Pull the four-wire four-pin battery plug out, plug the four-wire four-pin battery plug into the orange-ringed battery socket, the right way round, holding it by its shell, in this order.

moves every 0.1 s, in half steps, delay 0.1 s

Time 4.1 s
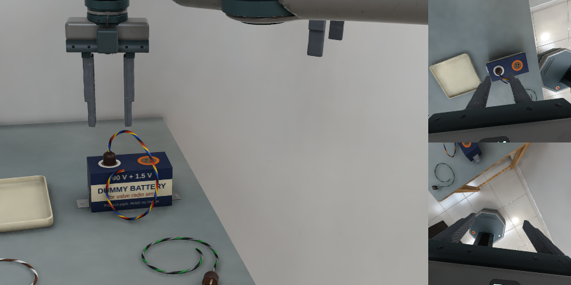C522 R550569525500600500541500591128e604473584 L459603506500600500599500512048e516528442

L501574498
L503564497
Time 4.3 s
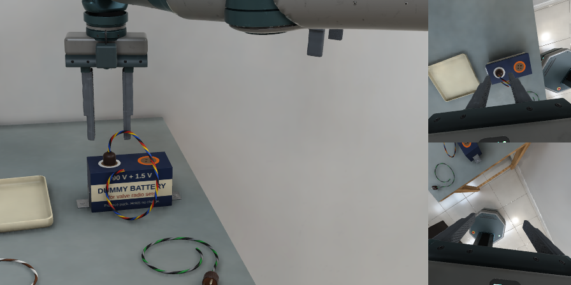C522 R550569525500600500541500591128e604473584 L459609506501600500599499512048e517532443

L505548496
L505532495
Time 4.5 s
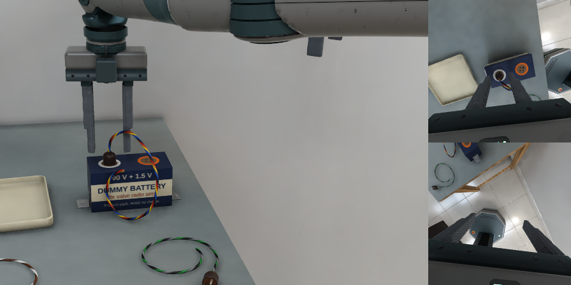C522 R550569525500600500541500591128e604473584 L458616506501600500599499512048e518536446

L505518496
hold
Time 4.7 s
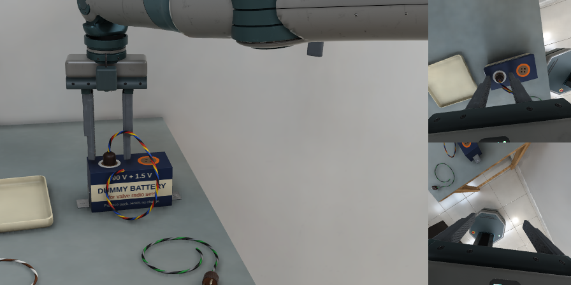C522 R550569525500600500541500591128e604473584 L458618506500600500599500512048e519537446

hold
L505498496501500502460
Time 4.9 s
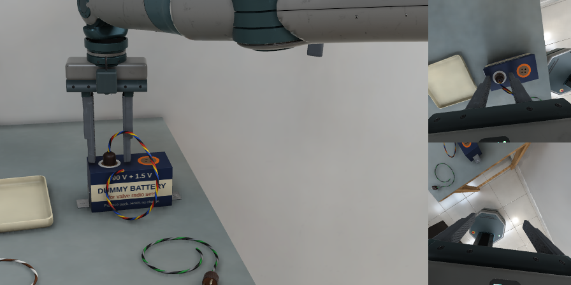C522 R550569525500600500541500591128e604473584 L459618506500600500599500512048e519537446

L505498495501500502460
L505496495500500500467
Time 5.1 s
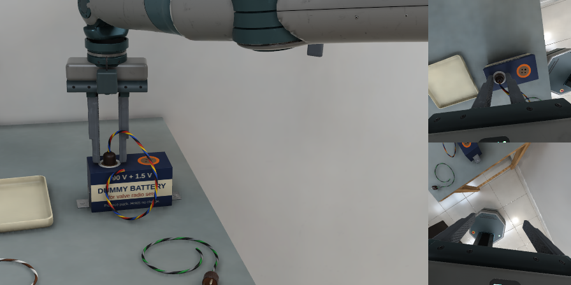C522 R550569525500600500541500591128e604473584 L458618506500600500599500512021e519538446

hold
hold
